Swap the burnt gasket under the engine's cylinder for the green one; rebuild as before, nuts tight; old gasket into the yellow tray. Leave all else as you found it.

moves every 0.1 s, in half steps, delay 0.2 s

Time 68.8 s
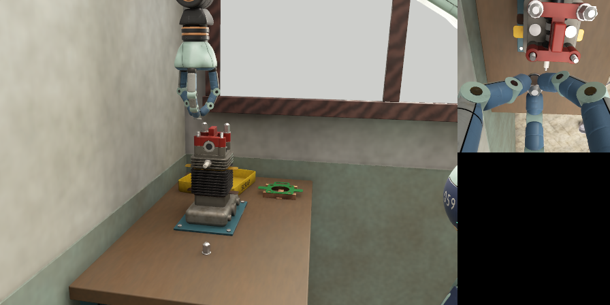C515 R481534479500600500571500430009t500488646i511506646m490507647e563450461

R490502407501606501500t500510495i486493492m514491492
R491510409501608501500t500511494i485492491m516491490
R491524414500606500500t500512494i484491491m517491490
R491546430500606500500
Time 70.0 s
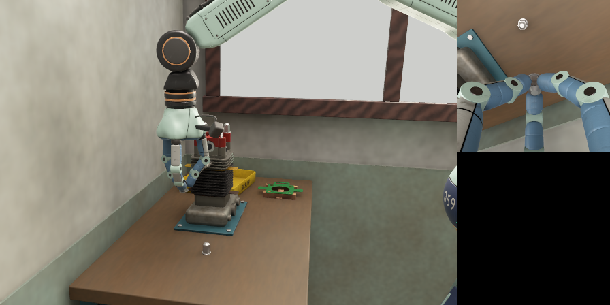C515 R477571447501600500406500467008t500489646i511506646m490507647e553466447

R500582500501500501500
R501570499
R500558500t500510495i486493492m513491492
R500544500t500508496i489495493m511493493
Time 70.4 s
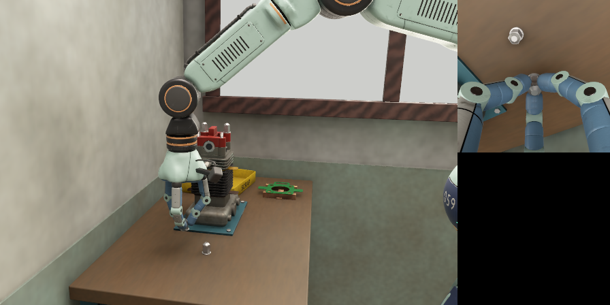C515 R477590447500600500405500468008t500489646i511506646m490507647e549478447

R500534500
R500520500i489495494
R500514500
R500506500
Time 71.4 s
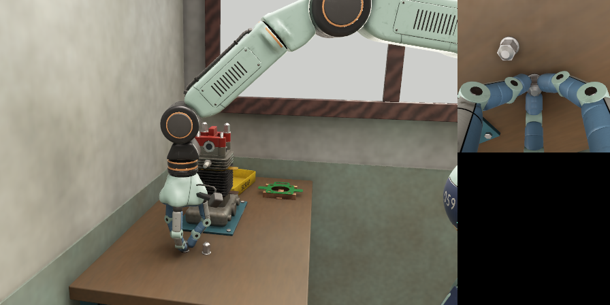C515 R477598447500600500405500467009t500488646i511507646m489507647e547484447

Rt500497500i503502500m497502500
Rt500496500i503502500m497502500
hold
Rt500497500m497501500
R500500500
R500498500
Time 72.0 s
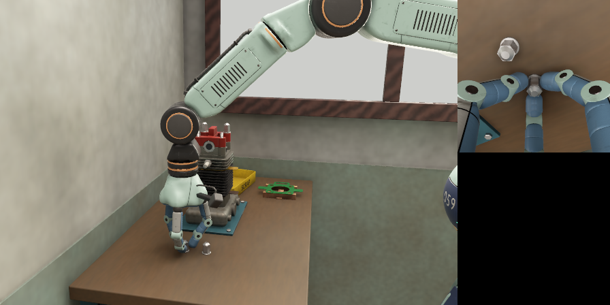C515 R477598447500600500405500467018t500483646i515509646m486509647e547484447

R500480500t500499500
R500458500500504500500i501500500
R500436500500528500500
R500422500500558500500
R500410500500582500500
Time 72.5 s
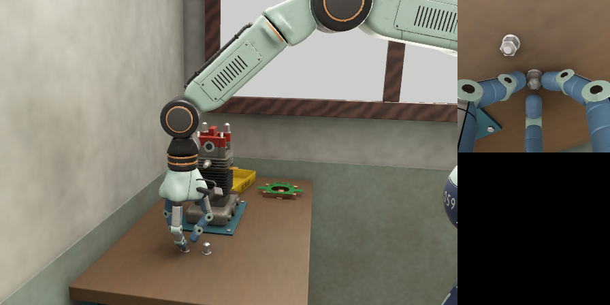C515 R477592447500600500404500472020t500482646i515509646m485509647e549478447

R500402500500596500500
R499396501500602500500
R500396500501604499500
R500398503501604499500
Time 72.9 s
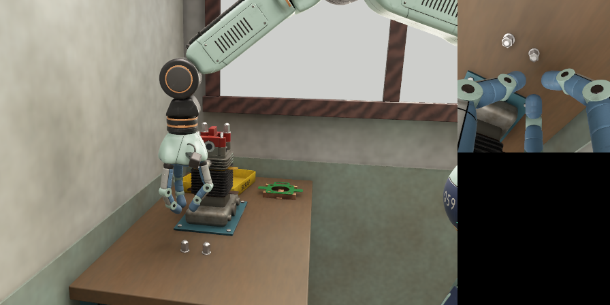C515 R477571447499600500406499535020t500482646i516509646m484509647e554464447

R502398509500604500500
R510404523500604500500
R516412542500606500500
R526434565500606500500
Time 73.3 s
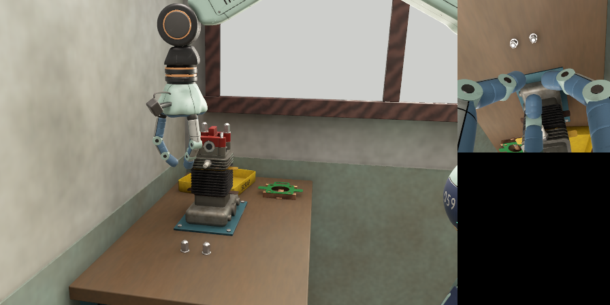C515 R478549448500600500458500591020t500482646i516509646m484509647e560453448

R534456583501606499500
R539478591501604499500
R539496594501604499500
R539506594503604500500
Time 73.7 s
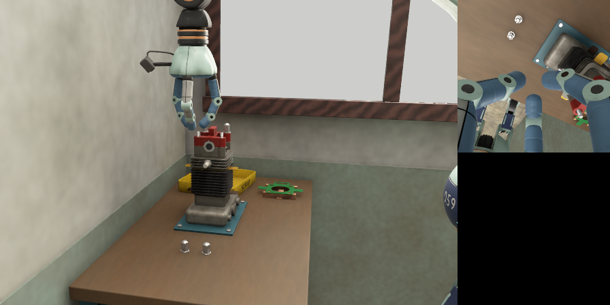C515 R484536463500600500537500593020t500482646i516509646m484509647e566444455

R539506594501598501500
R539506591500572500500
R535510584501538499500
R526524565501516499500
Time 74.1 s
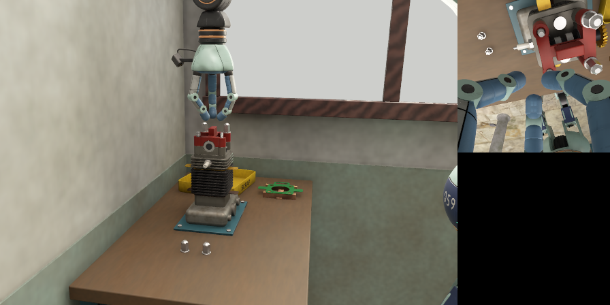C515 R492537484500600499590501543020t500482646i516509646m484509647e571441464

R515534538
R508534517
R504528504
R500516500
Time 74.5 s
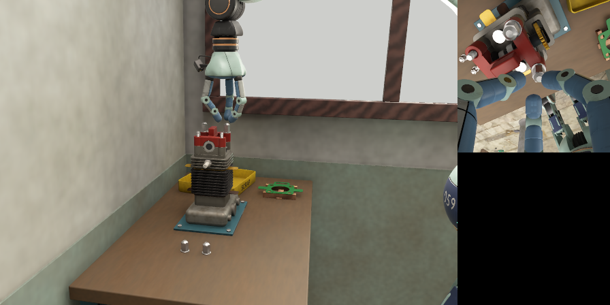C515 R497542497500600500594500533020t500482646i516509646m484509647e571443469

hold
Rt500498501
hold
Rt500503501i496498501m505497500
hold
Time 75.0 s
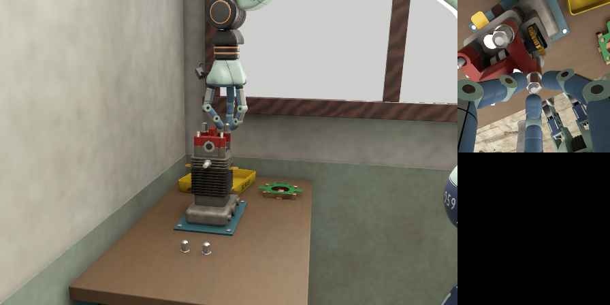C515 R498545497500600500594500533019t500484646i516509646m484509647e570443469

R500502500t500504501m505497500
Rt500505500i495497500m505497500
Rt500501500i498499499m501499499
Rt500507496i490494494m509495494
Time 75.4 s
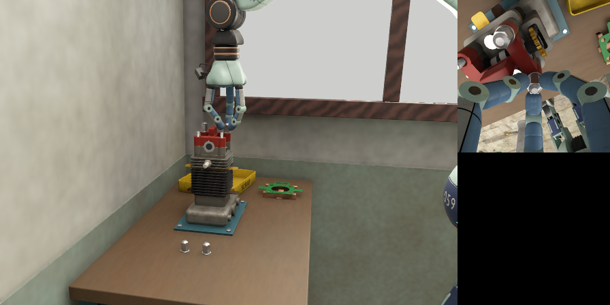C515 R498545497500600500594500533011t500487647i513507648m489506648e570443469

Rt500513492i482490488m517491488
Rt500518490i477487485m522488485
R500498500500498500500t500517490i478488485
R500498500500486500500t500516491
R500498500500468500500m520489487
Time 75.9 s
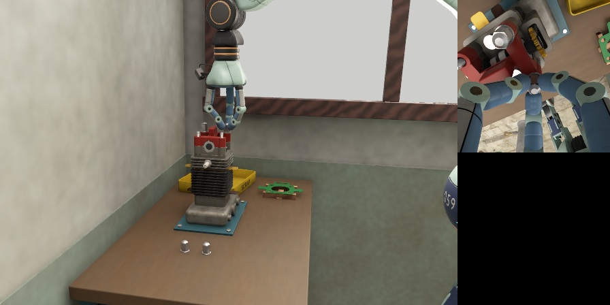C515 R498545497500600500594500533008t500488646i511506646m490505646e570443469

R500498500500434500500
R500498500499402501500t500511494i485491491m514492491
R500498500497388500500t500512494i484490490m516491491
R500498500499384499500t500513493i482489489m518490489
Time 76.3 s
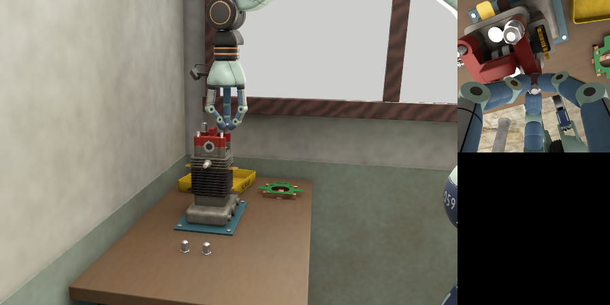C515 R498545497500600500576500565008t500489646i511507646m490506646e570443469

R499498499500386500500t500515492i480488487m520489487
R499498499499386501500t500516491i479487486m521489486
R499498499497384500500
R499498499499386499500
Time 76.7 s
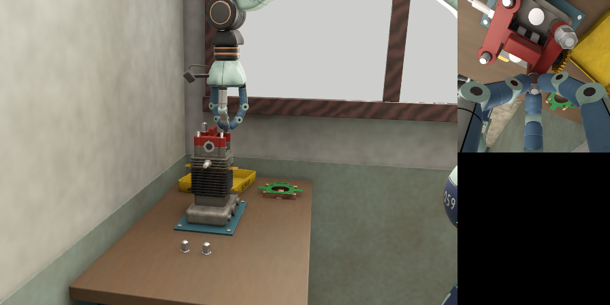C515 R498545497500600500498500600008t500489646i511507646m490506646e570443469

R499498499500384500500
R499498499500388500500
R499498499499384499500
R499500499499384499500
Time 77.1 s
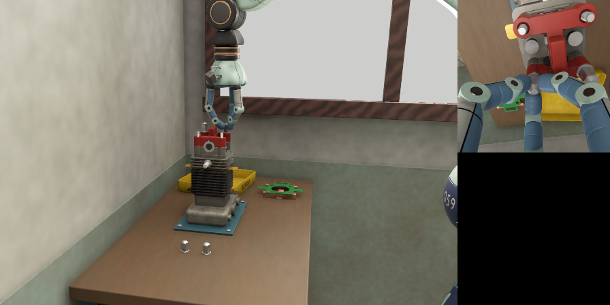C515 R498545497500600500423500563008t500489646i510507646m490505646e570443469

R499500499497384500500
R499498499497384500500
R500498497499384499500
R500500497500386500500
